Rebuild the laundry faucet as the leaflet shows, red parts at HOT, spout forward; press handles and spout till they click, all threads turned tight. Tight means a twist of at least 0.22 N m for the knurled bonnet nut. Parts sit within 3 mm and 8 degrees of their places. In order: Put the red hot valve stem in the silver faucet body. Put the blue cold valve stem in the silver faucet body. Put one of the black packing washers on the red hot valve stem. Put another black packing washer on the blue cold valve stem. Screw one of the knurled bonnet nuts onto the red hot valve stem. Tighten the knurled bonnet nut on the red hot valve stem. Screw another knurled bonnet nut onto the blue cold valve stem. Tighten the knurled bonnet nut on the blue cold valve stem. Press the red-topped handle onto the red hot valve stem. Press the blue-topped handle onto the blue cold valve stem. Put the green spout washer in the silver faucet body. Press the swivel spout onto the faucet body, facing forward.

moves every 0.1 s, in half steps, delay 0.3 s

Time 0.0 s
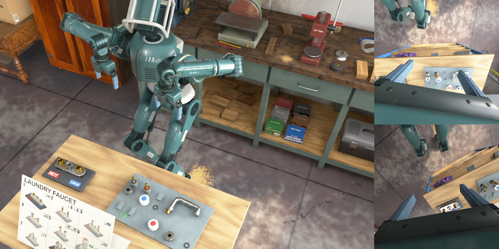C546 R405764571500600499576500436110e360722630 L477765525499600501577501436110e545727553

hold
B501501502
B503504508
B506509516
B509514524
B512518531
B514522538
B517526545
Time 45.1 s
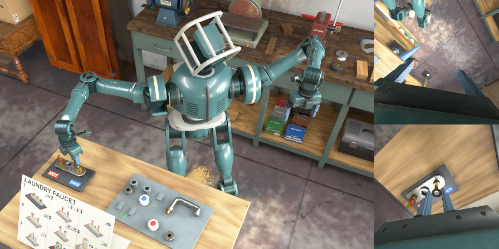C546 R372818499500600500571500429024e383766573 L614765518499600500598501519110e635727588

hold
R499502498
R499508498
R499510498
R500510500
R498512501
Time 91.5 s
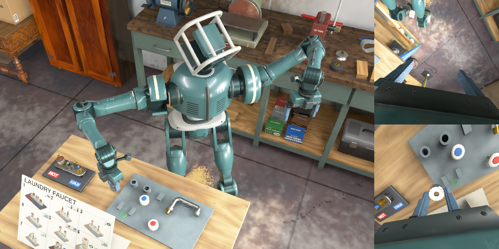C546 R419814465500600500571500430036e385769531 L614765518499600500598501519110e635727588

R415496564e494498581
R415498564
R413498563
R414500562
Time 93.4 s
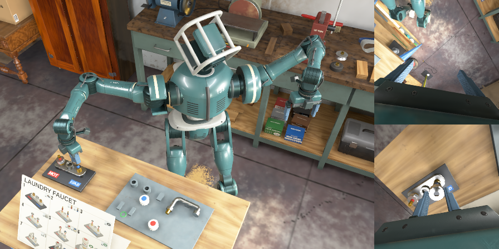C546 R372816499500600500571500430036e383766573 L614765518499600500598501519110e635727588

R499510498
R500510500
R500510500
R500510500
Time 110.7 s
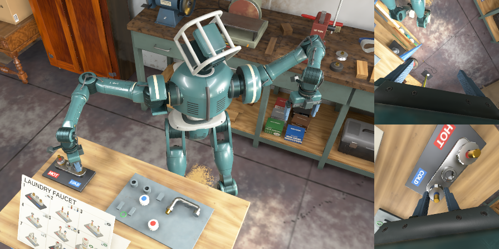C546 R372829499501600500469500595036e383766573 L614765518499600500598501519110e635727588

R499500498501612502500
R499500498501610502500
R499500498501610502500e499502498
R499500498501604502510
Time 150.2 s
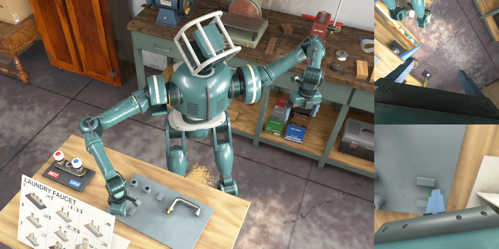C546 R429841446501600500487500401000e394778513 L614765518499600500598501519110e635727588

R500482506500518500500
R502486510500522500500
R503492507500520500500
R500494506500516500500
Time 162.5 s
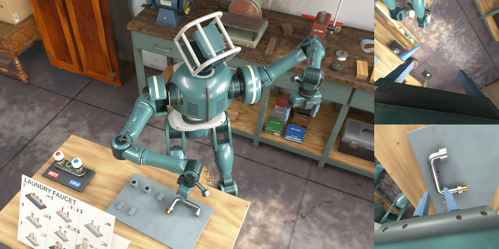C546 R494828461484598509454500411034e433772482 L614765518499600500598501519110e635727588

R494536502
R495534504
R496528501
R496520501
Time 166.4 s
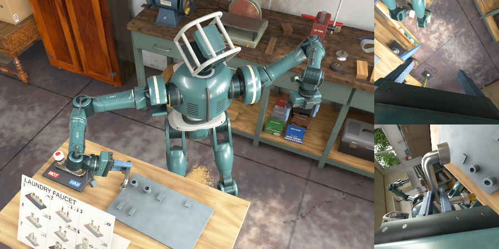C546 R438791472593536513464593501017e383769540 L614765518499600500598501519110e635727588

R455492500493524477500
R470494501496514484500
R484496502496508491500
R492498501498506494500
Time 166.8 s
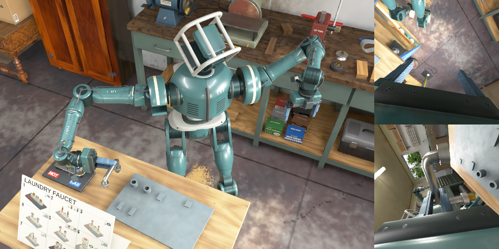C546 R423790472599509485492600502017e381765552 L614765518499600500598501519110e635727588

hold
R500500500
hold
hold
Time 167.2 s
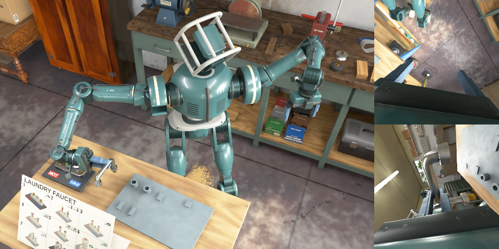C546 R418789472597500477500600500017e381765555 L614765518499600500598501519110e635727588

B499499500
B497495500
B494490500
B490484499
B486479499
B483474499
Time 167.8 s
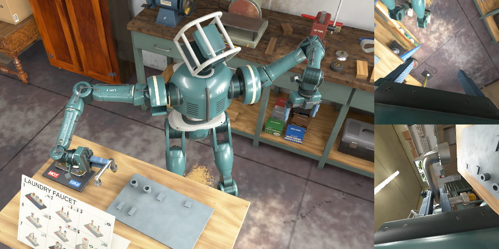C546 R418789473597500477500600500017e380765555 L613766518499600500598501519110e634727588

B481471500
B479468499
B478465499
B477464499
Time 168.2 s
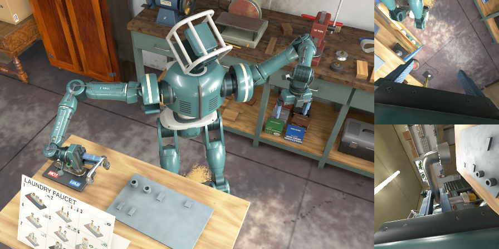C546 R408789477597500477500600500017e371765559 L604765522499600500598501518110e625727592

B476463499
B476463499
B477464499
B478466499
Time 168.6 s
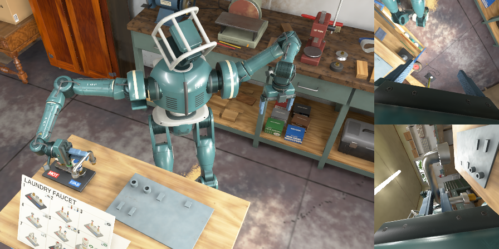C546 R392789483597500476500600500017e355765566 L587765528499600500598501518110e609727598

B479468499
B482471499
B484475499
B487480499
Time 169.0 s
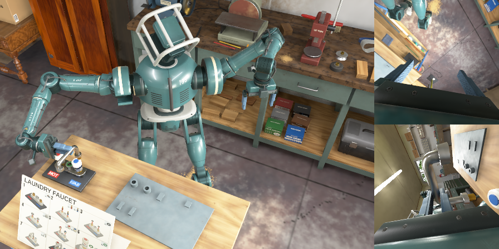C546 R374789491597500476500600500017e338765574 L570765535499600500598501518110e592727605

B490485500
B494490500
B497495500
hold
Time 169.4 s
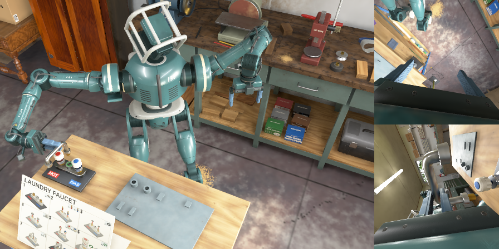C546 R362789496597500476500600500017e326765579 L558765540499600500598501517110e580727610

hold
hold
hold
R499516496
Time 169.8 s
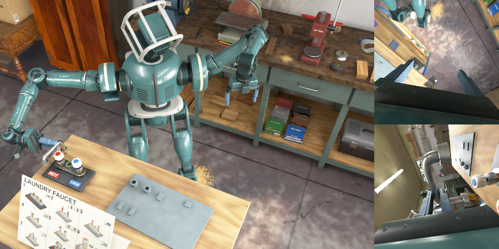C546 R359789497597500476500600500017e323765580 L555765541499600500598501518110e577727611

R500532494
R500548494
R499556498
R500548500
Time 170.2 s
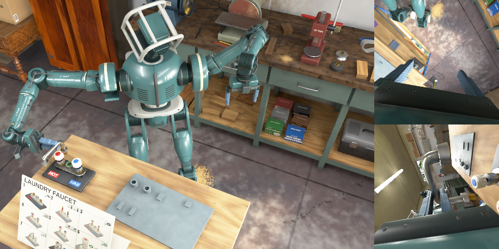C546 R359790497597500476500600500017e323765580 L555765541499600500598501517110e577727611

R500534500
R500520500
R500512500
hold
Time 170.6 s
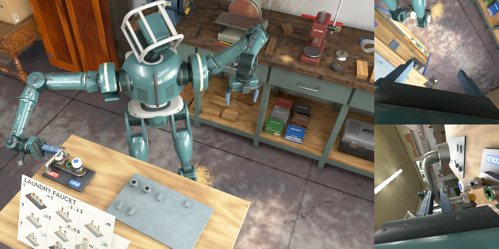C546 R359801496597500476500600500017e323767575 L555765541499600500598501518110e577727611

hold
hold
hold
hold
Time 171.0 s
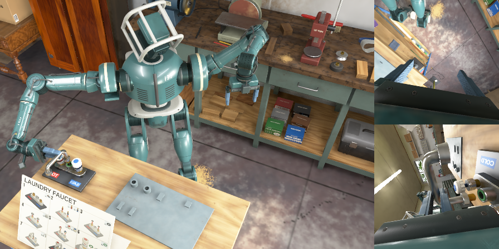C546 R359804496597500476500600500017e323768573 L555765541499600500598501518110e577727611

R500502500
R500506500
R500508500499500498500
R500508500
R500510500
R500510500
R500510500501500497500
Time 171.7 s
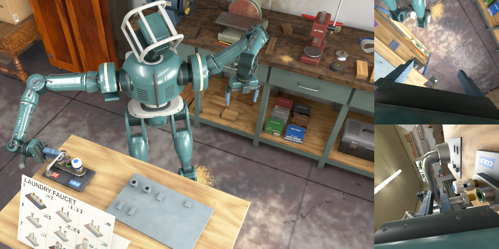C546 R359805496597500476500600500017e323768573 L555765541499600500598501518110e577727611

R501510502
R501510502
R500508500
R500510500
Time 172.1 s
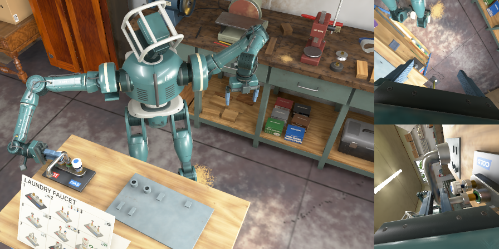C546 R359807496597499476501600500017e323768572 L555765541499600500598501518110e577727611

R500510500
R500510500
R500510500
R500510500
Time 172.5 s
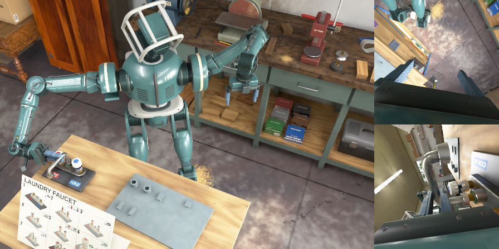C546 R359809496597498476502600500017e323769570 L555765541499600500598501518110e577727611

R500508500
R500508500
R500510500
R500514500
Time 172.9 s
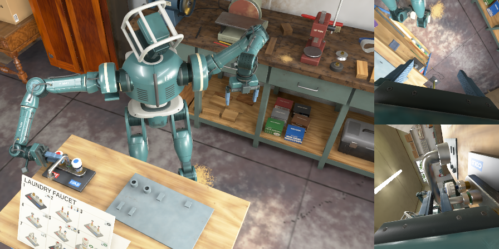C546 R359812496597498476502600500017e324770569 L555765541499600500598501518110e577727611

R501518502
R501520502
R501524502
hold
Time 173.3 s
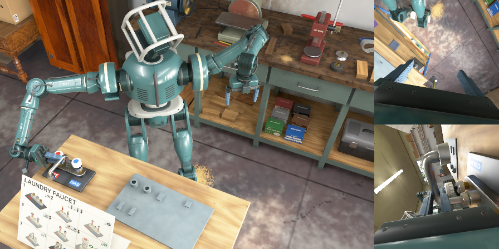C546 R359812496597497476503600500017e324770568 L555765541499600500598501517110e577727611

R501520502
R501516502503500507500
R501512502
R501508502
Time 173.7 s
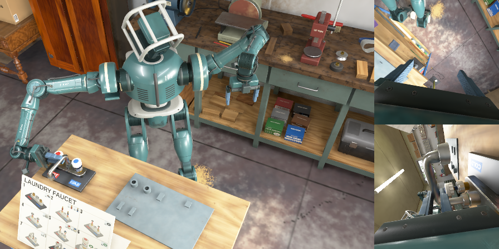C546 R359812496597495476505600499017e324771567 L555765541499600499598501518110e577727611

R499504503
R498500501
R498494501
hold
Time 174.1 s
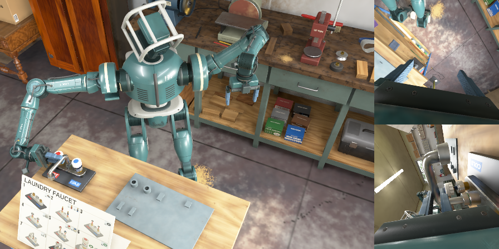C546 R359812496597497476503600500017e324770568 L555765541499600500598501518110e577727611

R498492501
hold
hold
R498496501499500498515
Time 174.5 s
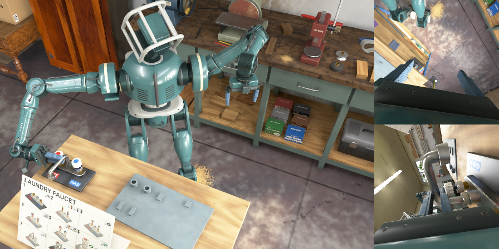C546 R359812496597499476501600501017e324770569 L555765541499600500598501518110e577727611

R498498501499500498518
hold
hold
hold
R498500501
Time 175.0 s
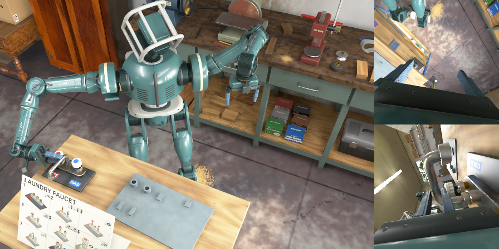C546 R359812497597499476501600500029e324770569 L555765541499600500598501517110e577727611

R482500504
R465502509
R449500513
R442494516
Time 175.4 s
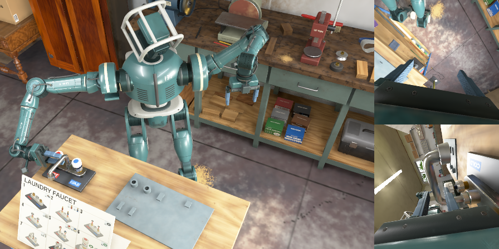C546 R358812497597498476502600501035e324770569 L555765541499600500598501517110e577727611

R445474514
R453452511
R460432509
R467424508
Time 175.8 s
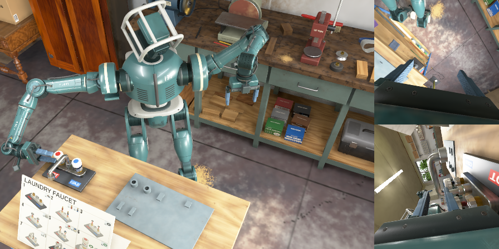C546 R347811500597499476502600501035e324770568 L555765541499600500598501517110e577727611

R477440507
R484460504
R492476501
R494486502
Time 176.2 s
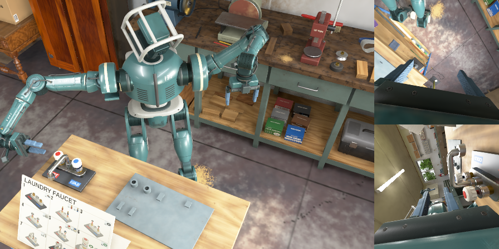C546 R339797502597499476501600501035e323768572 L555765541499600500598501518110e577727611

R498494501
hold
hold
hold
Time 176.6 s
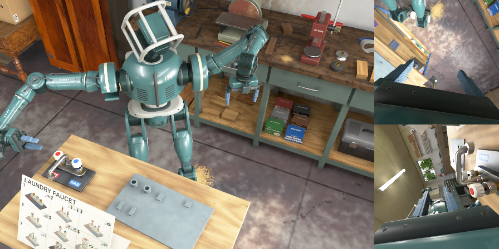C546 R338792502597498476502600501035e323766574 L555765541499600500598501518110e577727611

hold
hold
hold
hold
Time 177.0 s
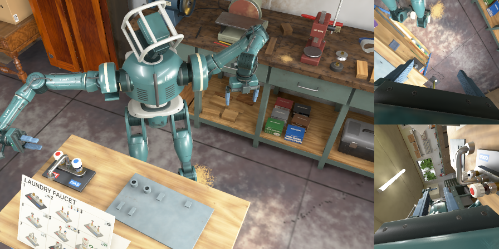C546 R338792502597498476502600501035e323766574 L555765541499600500598501518110e577727611

hold
hold
hold
hold
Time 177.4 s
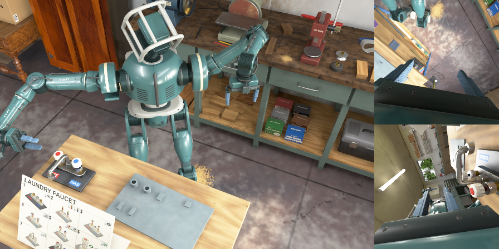C546 R338792502597498476502600501035e323766574 L555765541499600500598501518110e577727611

done
